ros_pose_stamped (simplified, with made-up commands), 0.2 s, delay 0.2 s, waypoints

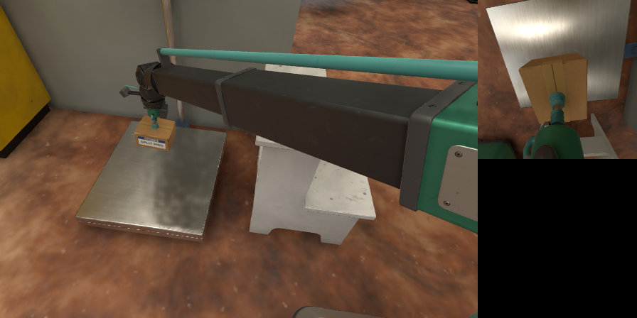R 713 723 327, 0 12 -99, 99 10 1, 0. Camera 57 390 957, 66 5 -75, 13 -99 5
pose: {position: {x: 0.7134, y: 0.7228, z: 0.3265}, orientation: {x: -0.669, y: -0.740, z: -0.045, w: 0.042}}
gripper: {position: 0.0000}

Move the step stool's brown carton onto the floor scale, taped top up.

pose: {position: {x: 0.7154, y: 0.7372, z: 0.2686}, orientation: {x: -0.670, y: -0.742, z: -0.002, w: 0.004}}
